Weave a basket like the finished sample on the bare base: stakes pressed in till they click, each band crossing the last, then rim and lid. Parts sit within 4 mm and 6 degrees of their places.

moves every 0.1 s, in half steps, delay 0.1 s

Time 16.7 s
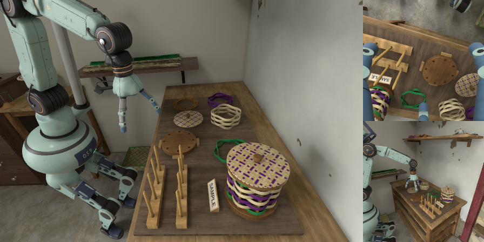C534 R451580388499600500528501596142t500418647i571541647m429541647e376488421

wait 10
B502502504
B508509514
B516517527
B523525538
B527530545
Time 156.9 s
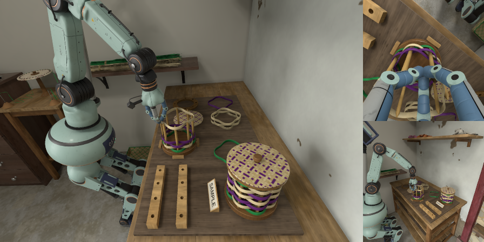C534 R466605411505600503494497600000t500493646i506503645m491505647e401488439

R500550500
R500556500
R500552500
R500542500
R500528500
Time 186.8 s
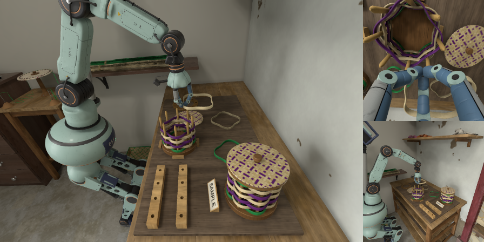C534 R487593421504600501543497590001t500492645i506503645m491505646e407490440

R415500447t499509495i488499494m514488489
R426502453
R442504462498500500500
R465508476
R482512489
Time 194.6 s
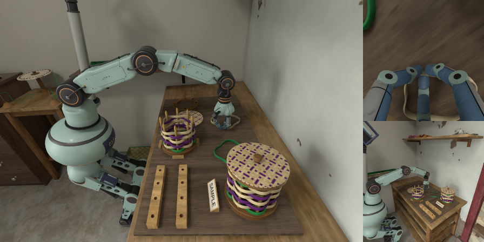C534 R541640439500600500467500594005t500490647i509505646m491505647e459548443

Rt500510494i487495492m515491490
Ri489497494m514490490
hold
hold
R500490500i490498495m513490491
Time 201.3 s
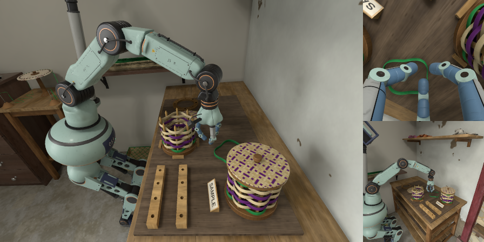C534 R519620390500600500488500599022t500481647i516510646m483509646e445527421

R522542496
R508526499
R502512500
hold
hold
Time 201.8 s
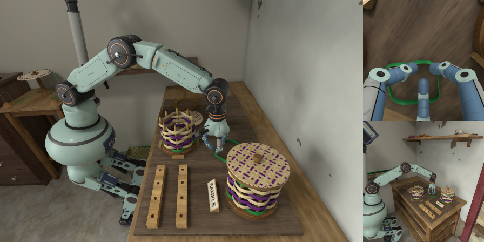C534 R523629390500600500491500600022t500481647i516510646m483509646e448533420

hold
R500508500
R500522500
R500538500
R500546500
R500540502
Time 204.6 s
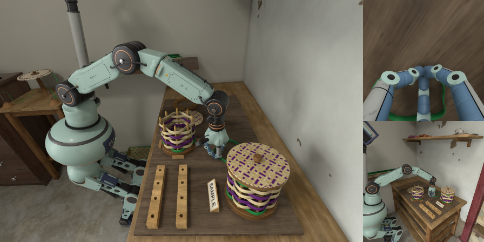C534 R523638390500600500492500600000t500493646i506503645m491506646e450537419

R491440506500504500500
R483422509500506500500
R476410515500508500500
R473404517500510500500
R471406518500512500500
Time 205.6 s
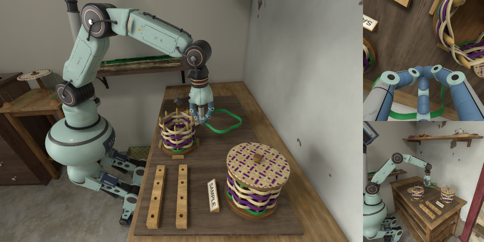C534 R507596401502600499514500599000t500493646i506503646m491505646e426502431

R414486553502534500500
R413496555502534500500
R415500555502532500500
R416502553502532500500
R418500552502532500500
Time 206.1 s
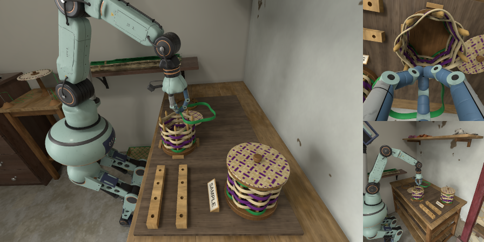C534 R483593415504600499545499590000t500493646i506503646m491505646e405489440

R427500546502530500500
R442502536502524500500
R464508523502514500500
R484514511502506500500
R494510503500502502500i488497493
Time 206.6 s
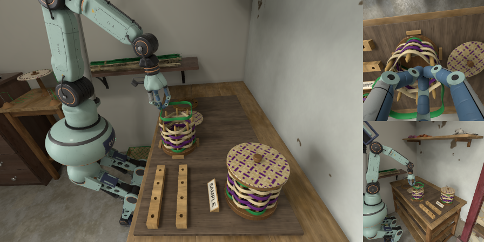C534 R468594425506600499563497578000t500493646i506503646m491505646e393485444

hold
hold
R502504500i487493492m516491491
R502510500
R502520498500502500500
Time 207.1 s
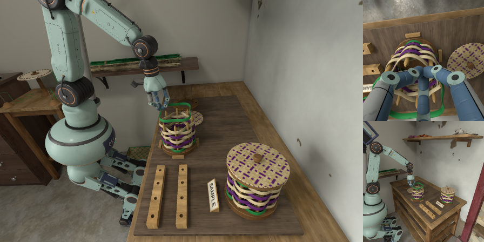C534 R467596425505600499563497578000t500493646i506503645m491506647e394485444

R502526498
R500528500
R500528500
R500522500
R500514500t500508496i490495494m512492493
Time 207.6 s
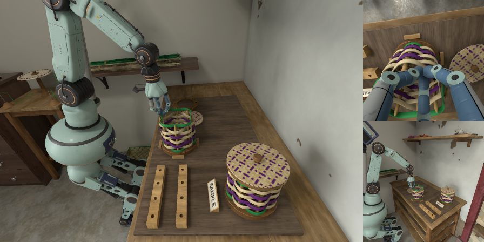C534 R468603425505600499564497577000t500493646i506503646m491506647e398486443

R500508500t500503499i497498498m504497498
R500504500t500499500i501501500m499501500
Rt500497500i503502500m497502500
Rt500495500i504503500m496502500
Rt500494500i505503500m495502499
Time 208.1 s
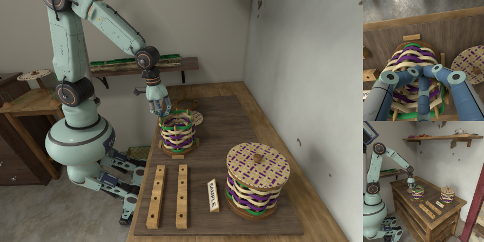C534 R468604425505600499564497577005t500491647i508504646m489507647e399487443

Rt500495500i504503501m497501499
Ri503502501m499500500
Rt500498500
hold
R500498500
R500490500500500502500
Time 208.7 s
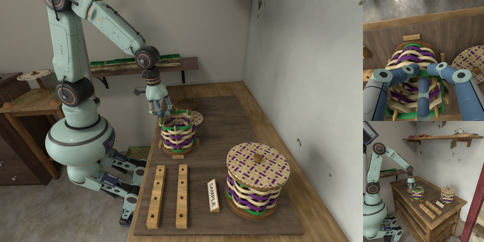C534 R468604425505600499564497577016t500484647i513507647m486508647e399487443

R500474502501500504500
R503456506501500506500
R506452521501500506500t500491500i509505500m492504500
R514468554501498506500t500479500i519511500m482510500
R524484581t500469500i528516500m473516500
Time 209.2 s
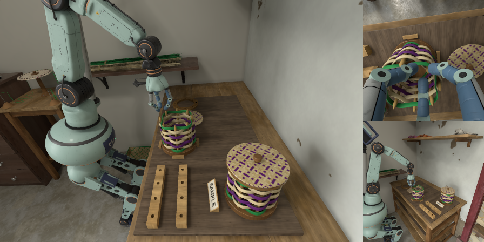C534 R469595431500600500563500577032t500475647i520512647m479512647e396486444

R528500592t500465500i532519500m468519500
R526510595502498500500t500463499i534520499m466520499
R524520595t500465499i532519499m468518498
R526526593t500478499i521512499m479512498
R525532589502498500500
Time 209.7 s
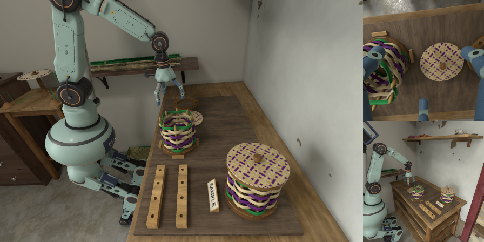C534 R476598457500600499562500578142t500420647i569540647m432539647e403488448

R525540589t500497500m497502500
R524544585t500499500
R524546585502498500500
R524546585
R522544585
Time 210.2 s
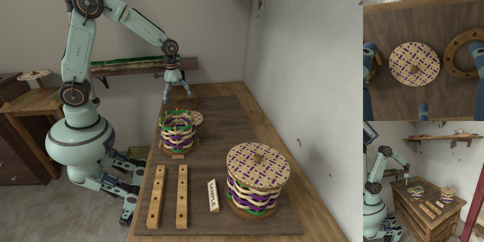C534 R483610481500600500561500579142t500418646i571541646m429541647e417495456

R522544583
R524546585502498500500
R524546585
R523540577
R519534566
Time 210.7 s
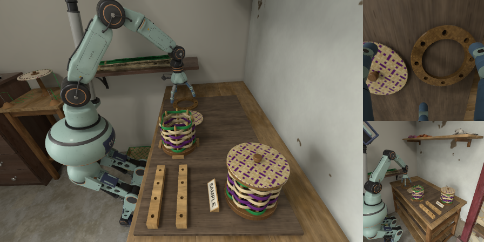C534 R489622504500600500560500580142t500418646i571541646m429541647e429507469

R514526550
R508518533500498500500
R506510519
hold
R500500500502500498500
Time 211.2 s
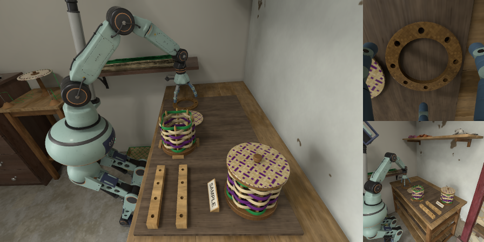C534 R492627512499600500560501580142t500418646i571541646m429541647e433512474

hold
hold
Rt500499500i501501500m499500500
Rt500493497i506504497m494504497
Rt500484490i515508491m485509491
Rt500477484i520512485m480512485
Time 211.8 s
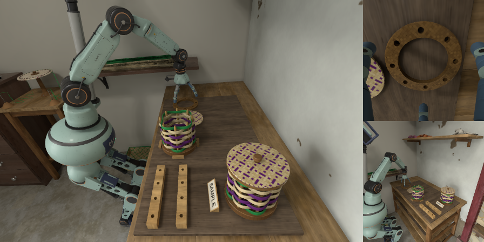C534 R492626512500600500560500580142t500410643i577545644m423545644e432512474

Rt500479484i519511485m482510485
Rt500489489
Rt500496495m494503494
hold
hold
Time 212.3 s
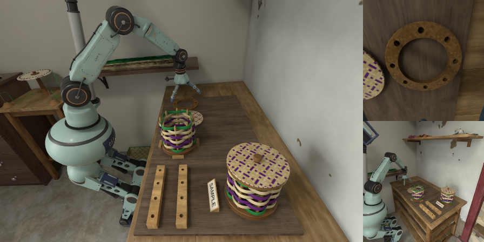C534 R492626512500600500560500580142t500391627i596555629m405555629e432512474

R502508500t500505504i495497503m505497504
R504518501
R508532500t500505504m505497503
R512542500t500504503i496498502m504498502
R512550498i497498503m503498502
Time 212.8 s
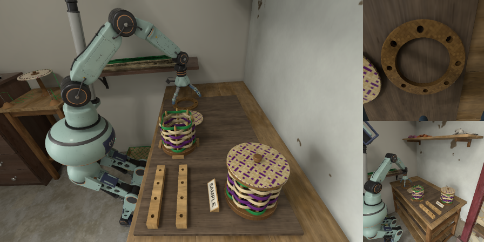C534 R493633512500600500559500580142t500397632i589552633m411551633e436516475

R508548499500500500500t500502502i498499501m501500501
R502536500t500503502i495497504m506497504
R500522500t500499499i501500499m501500500
R500510500t500499500i501500499m499500499
Rt500499500
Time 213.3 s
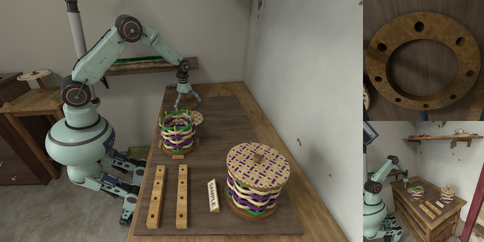C534 R494642512500600500559500580142t500398633i587550635m414550635e439521477

Rm498501499
Rt500506505i495498504m505498504
Rm505498504
Rt500506504m504498503
Rt500506504i495497504m505497504
Rt500505504i495497504
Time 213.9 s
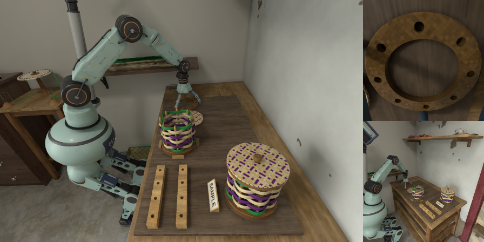C534 R494642512500600500559500580142t500405638i583548638m417548638e439521477

Rt500504503i496497504m504497504
Rt500504502i496497503m504497503
Rt500503501m503498502
Rt500507503i490494505m510494505
Rt500512505i483490507m517491507
Rt500514505i482490507m518490507
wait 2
R500492500
R500478498
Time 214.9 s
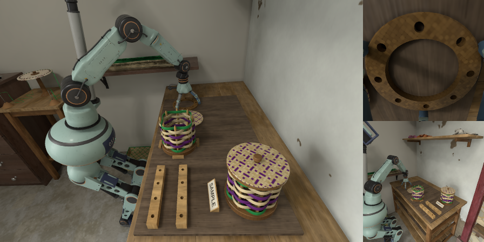C534 R494641512500600500559500580142t500411642i578545641m422546641e439520477

R497462482
R495448462
R493438442
R492432426
R491432420
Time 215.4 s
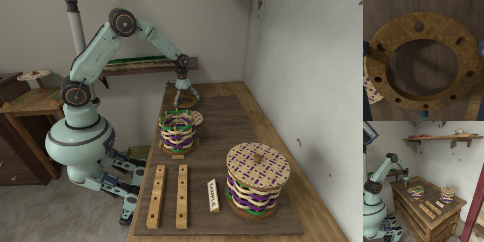C534 R493628502501600500559499580142t500411642i578546641m422546641e432509468

R491432418
R493432418
R493432418
R490434416
R490436414
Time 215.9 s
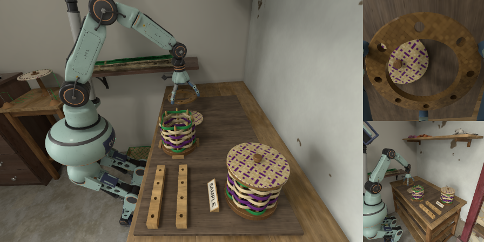C534 R491609480500600501559499580142t500411642i578546641m422546641e420497455

R491444410
R490456406
R489468400
R488480396
R490490396
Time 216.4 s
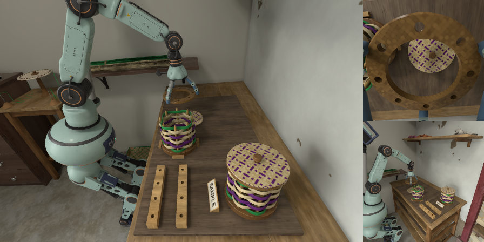C534 R488597453500600501560499580142t500411642i578546641m422546641e411492447

R491498398
R490500394
R488500396
R491500410
R492502428
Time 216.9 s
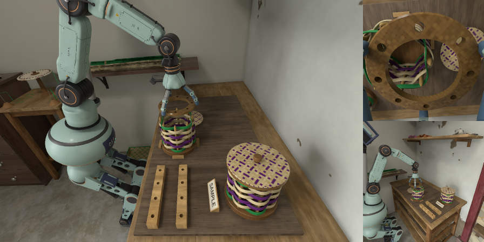C534 R485596425500600501560499580142t500411642i578546641m422546641e410491440

R495508454
R498512478
R500510492
hold
hold
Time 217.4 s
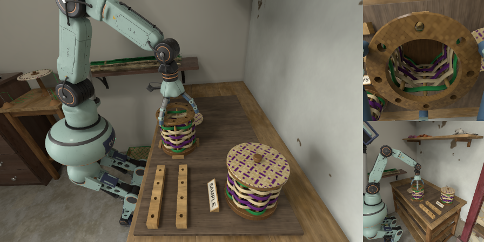C534 R484598416500600501560500580142t500411642i578546641m422546641e411492438

hold
R500500500
R500504500
R500506500
R500506500
R500506500
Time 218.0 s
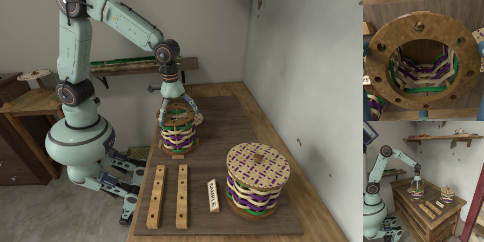C534 R484599416500600500560500580142t500411642i578546641m422546641e412493438

R500508500
R500510500
R500512500
R500512500
R500510500t500513505i482491507m517491507
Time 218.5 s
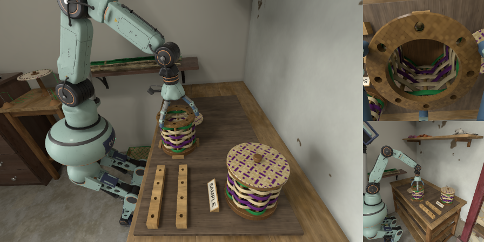C534 R484602416500600500560500580142t500411642i578546641m422546641e413493438

R500510500
R500510500
R500510500
R500500500
hold
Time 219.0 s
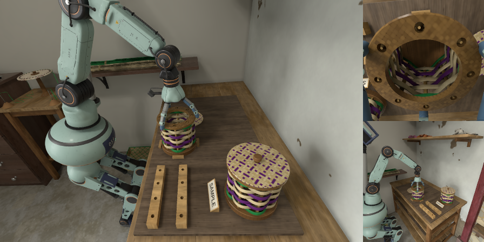C534 R484604416500600500560500580142t500411642i578546641m421546641e414494438

hold
R500500500
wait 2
Rt500508503i490495505m511495505
Rt500501501i498499501m502499501
Rt500498499i501501499m498501499
Rt500496497i503502497m497502497
Rt500494495i505503496m495503496
Rt500494495i505502496m495502496
Rt500496497m497501498
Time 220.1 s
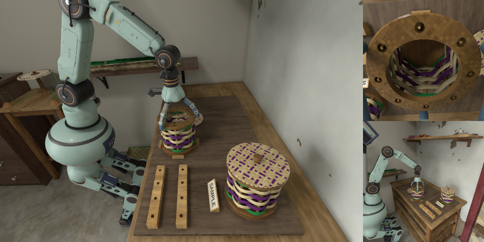C534 R484604416500600500560500580142t500405638i582549638m417549638e414494438

Rt500498499i502500499
R500496500
R500488500
R500476502
R502458510
